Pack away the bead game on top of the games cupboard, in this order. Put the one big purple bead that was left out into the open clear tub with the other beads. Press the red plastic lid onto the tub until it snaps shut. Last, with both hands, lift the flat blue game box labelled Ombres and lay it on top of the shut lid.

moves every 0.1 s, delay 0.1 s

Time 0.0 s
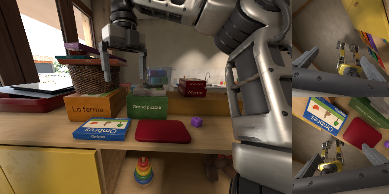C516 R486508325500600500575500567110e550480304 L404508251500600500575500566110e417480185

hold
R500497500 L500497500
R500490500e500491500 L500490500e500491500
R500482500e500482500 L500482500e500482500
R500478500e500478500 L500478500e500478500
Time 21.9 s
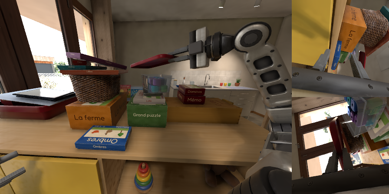C516 R523490356431516570510599487013e600540309 L404570308551500586500400500054e384535198

R492504535498523499500 L500500500
R491504537498523499500e468490530
R492504533498521498500e469490527
R494502525499516498500
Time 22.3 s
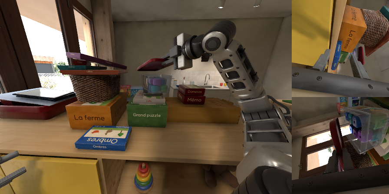C516 R519492371457521588506598480013e587536322 L404570308550500586500400500054e384535198

R496502516499510499500
hold
hold
hold
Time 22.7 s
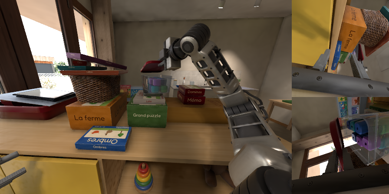C516 R518493376469522592505597478013e582535325 L404570308550500586500400500054e384536198

R500500500
R500501500
R500504500
R499508500
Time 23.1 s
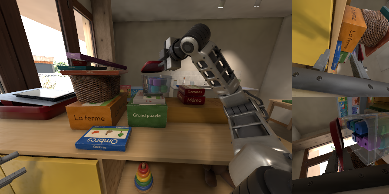C516 R518493376469522592505597478013e582535325 L404570308550500586500400500054e384536198

R499511499
R499511499
R499509499
R499507499501500500500
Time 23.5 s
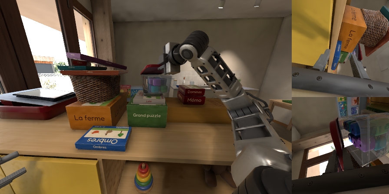C516 R517498376469522592505598478013e585537323 L404570308551500586500400500054e384536198

R500505498502500501500
R501505496503500501500
R502506494504500501500
R501507494504500501500
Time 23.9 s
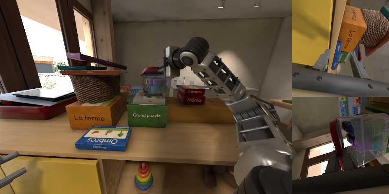C516 R518500374469518593504598483013e589538320 L404570308551500586500400500054e384536198

R501506496503500500500
R500504497502500500510
R500502499500500500506
hold
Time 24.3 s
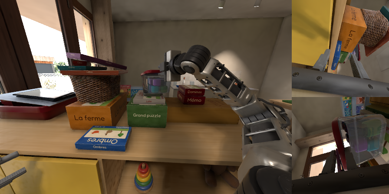C516 R518502373469514594503599486023e592538318 L404570308551500586500400500054e384536198

R500500500
R501500496
R502500491
R503501488
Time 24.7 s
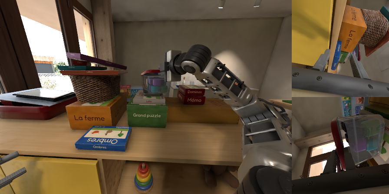C516 R518502371469515594503599486019e592538318 L404570308550500586500400500054e384536198

R503503488
R503504489
R503504488
R501494493495498498504
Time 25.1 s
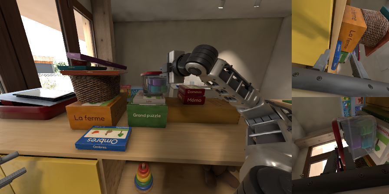C516 R519504366469515594503599486019e594539315 L404570308550500586500400500054e384536198

R499479504486494493500
R494478518479490489491
R490490530477488487500e457479528
R490500538478489487494e460480521
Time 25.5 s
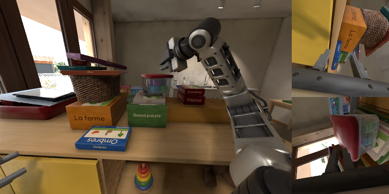C516 R518497371462538584517592465014e584535324 L404570308550500586500400500054e384536198

R492504541479490488500e459478517
R492508541480491489494
R493510539482492490500
R494512533486494492500
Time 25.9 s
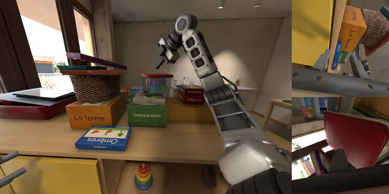C516 R514499387460568561539573444000e566525332 L404570308550500586500400500054e384535198

R496513524491497495500
R498511516496499497500
hold
hold
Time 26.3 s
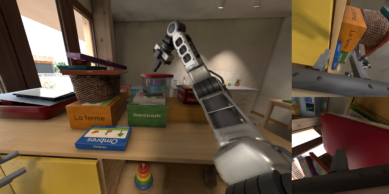C516 R512503396462578550547563438000e555519333 L404570308550500586500400500054e384535198

hold
hold
hold
R501501501
hold
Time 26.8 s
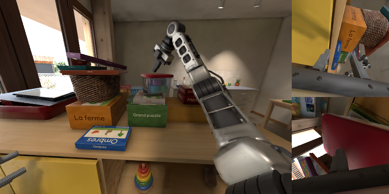C516 R512503397462578550547563438000e556519333 L404570308550500586500400500054e384535198

hold
hold
R500505500
R500509500
R500508501
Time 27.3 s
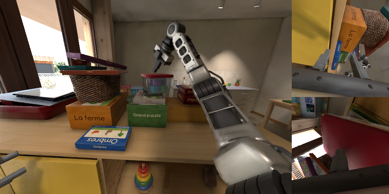C516 R513505397463578550546563438000e557521334 L404570308551500586500400500054e384535198

hold
R500503502
R500503503
R500504503
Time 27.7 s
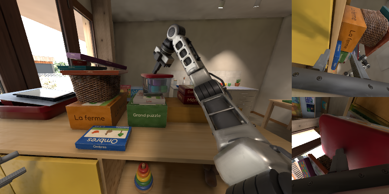C516 R512505397462577551546563438000e557521334 L404570308550500586500400500054e384535198

R500506504
R500511503
R500514504
R500518505
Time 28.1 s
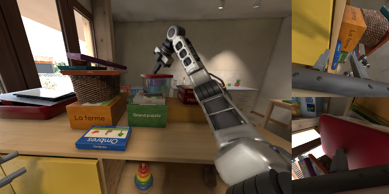C516 R512506398461576552546565439000e558523334 L404570309550500586500400500054e384535198

R499522506
R499524507
R499525507
hold
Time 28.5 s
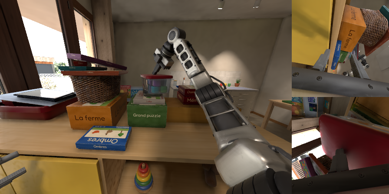C515 R512507398460574554545567440000e559525335 L404570309550500586500400500054e384536199

hold
R500510505
R501495501494500496510
R502482496496499496507
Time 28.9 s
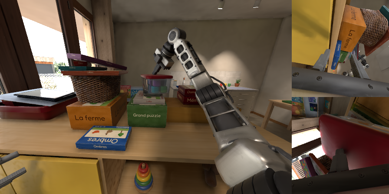C515 R512506398460575553545566440000e559524335 L404570309550500586500400500054e384536199

R504472486499497496516
R508478467502492494500e508487494
R509491452503488491511e527497493
R504500450502486490500e532497490
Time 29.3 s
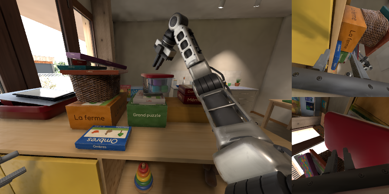C516 R515497388463579549555561443023e560516332 L404570308551500586500400500054e384535198

R493502451501486490500e525491488
R477503455501486489500e509487491
R463504460502486489500e492487497
R456504464502485490500e483485499
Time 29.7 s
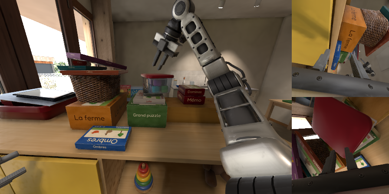C516 R511498370466583545572554456023e565513328 L404570308551500586500400500054e384535198

R456505465502485490506e482481496
R459510467502486490500e486480493
R462519471502486490512e490483493
R467532479502486490500e495490496
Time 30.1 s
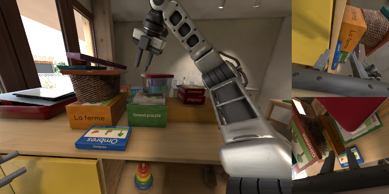C516 R491502353471586541588541477041e558504326 L404570308551500586500400500054e384535198

R470542485502486490513e495499501
R472547487502486490500e491506506
R472548486501486490513e486508508
R472547486502486490500
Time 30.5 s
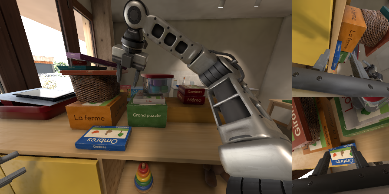C516 R478520346476589538596527497067e554505327 L404570308550500586500400500054e384535198

R473547486502486490513
R473547487502486490500
R473547488502486490507
R476548493502487491500e476508505
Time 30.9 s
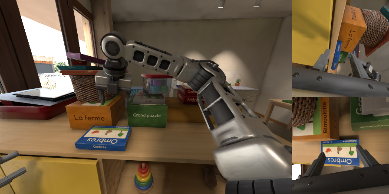C516 R468537341482591537598513516080e546508330 L404570308550500586500400500054e384535198

R480547499502488492500
R488539505501492495500
R494529508500495497500
R499515506
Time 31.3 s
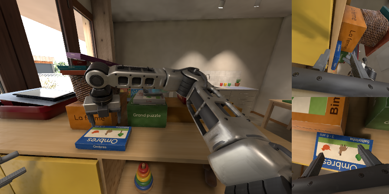C516 R459557340486592537595501532087e538512332 L404570308550500586500400500054e384535198

R500504502
hold
hold
R500500500
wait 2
R499500500
hold
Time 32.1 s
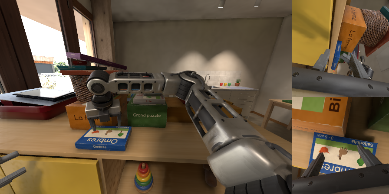C516 R459561342487592536594500534087e537514333 L404570308550500586500400500054e384535198

hold
hold
R500502500501499500500 L500500501
R500506499502498500500 L501500502
R500510500503498501500 L502500504
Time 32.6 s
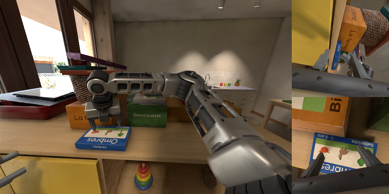C516 R459561342486592537594500535087e537515333 L404570309550500586500400500054e384535198

R500512500503497501500 L503500505
R500511500503497501500 L503500506
R499508500502498501500 L503500505
R494505498 L503500505
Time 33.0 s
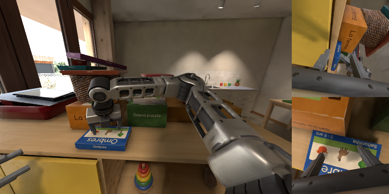C516 R458565342483590541592500538087e538516334 L405570311551500586500400500054e384536200

R487505496 L503501506
R478505492e478496497 L502502506
R472505490e472495495 L502501506
R469505489 L502500506
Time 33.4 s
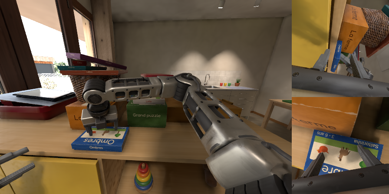C516 R452565339483590541592500538087e530515333 L406570313551500586500400500054e384536202

R468505489 L502500506
R468505489 L502500506
R469505489 L503500506
R469505488499499500500 L503501505
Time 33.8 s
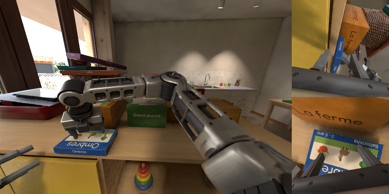C516 R441565336483590541592500538087e520515330 L407570315550500586500400500054e384537204

R469505489 L502501505
R474505491 L501501505
R481505493e483500491 L501500504
R490505496
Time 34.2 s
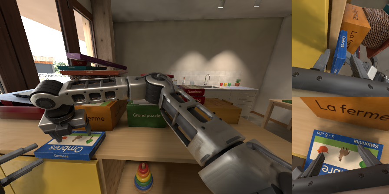C516 R429565331483590541592500539087e509515326 L409570317551500586500400500054e385537206

L500500501
hold
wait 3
L498501500
hold
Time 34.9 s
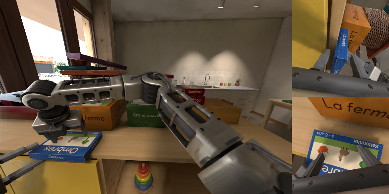C516 R427565330483590541592500539087e507515325 L409570318551500586500400500054e385537206

hold
L499501501
hold
L500501501500501500472
L500500501
L500500501
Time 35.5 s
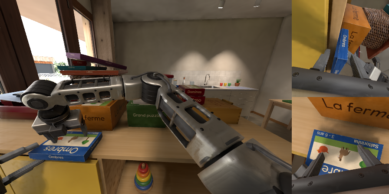C516 R427565330483590541592500539087e507515325 L409570318551500586500400500039e385537207

L500501501
R499503499
R501495499499501504500
R504485497499502509497 L500501501500500500506
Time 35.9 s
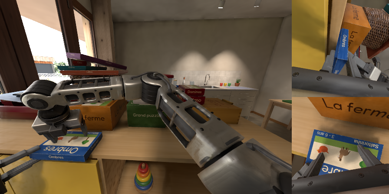C516 R427565330481590541592502538087e508514325 L409570318551500586500400500029e385537207

R510477492498503515500 L500500501500499499500
R514476486498504518500 L500500501500499496500
R514476482498504518500 L499500500500500493500
R513477481497504516495 L498499500499501491500
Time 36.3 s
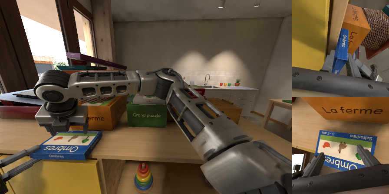C516 R432555325462584540591525533084e520511329 L409570318551497586494400500029e385538207

R512475480497504515500 L498499500499500491500
R511473480498505515500e521490500 L498499500499500491500
R510471480498505515500e518488498 L498499500500500490500
R508471481498504515495e516490498 L498499500500500490500
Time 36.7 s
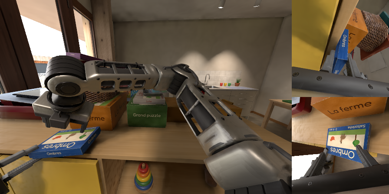C516 R437543316447574540585546526079e529508329 L408570318550491586481402501029e385540207

R506472482498504515500e513492497 L499499500499500491500
R505476484499505515496 L499499500499500491500
R504489489498508515500 L499499500500500490500
R503504496498510514496 L498499500500500490500
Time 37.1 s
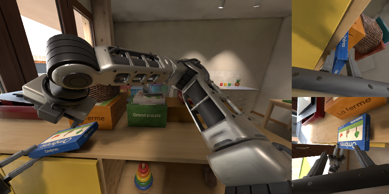C516 R440534310435562544574565518070e534505328 L407569318549485586467406502029e385543207

R506517501498512514500 L499499501499500493500
R510523502498512516496 L499499501500500495500
R515528501498512519500 L500499500500500497500
R517529501499512521500e491532514
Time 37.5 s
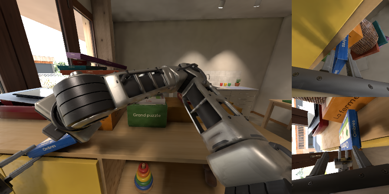C516 R444543310430547554558581505062e533510331 L407569318547481586460409502029e385544208

R514524500499510518500e485549518
R509516501499507513500e484555514
R505508501500504507500e490536507
R502502501500502503497e497512502
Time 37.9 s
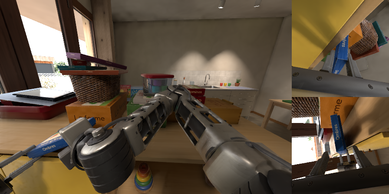C516 R449550310428533561541591498062e528529336 L407569318547482586460409503029e385544207

R500500500
hold
hold
hold
hold
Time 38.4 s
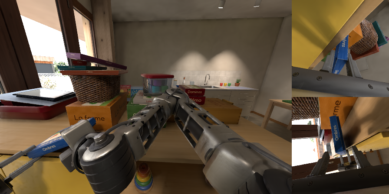C516 R448551310428533562540592498059e528529336 L407569318547482586460409502029e385544208

L500500500
hold
L501499500
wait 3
R497501503500500500497
R494503507e502510502
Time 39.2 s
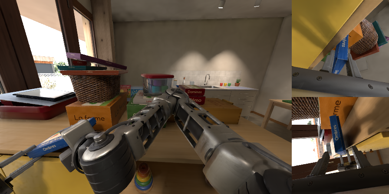C516 R448551310428533561540592498059e528530336 L407569318547482586460409503029e385544207

R489505511500500499496e501517503
R486507514500499499494e501522502 L500500500
R487506512e502518502
R491504509500500500500e500514501
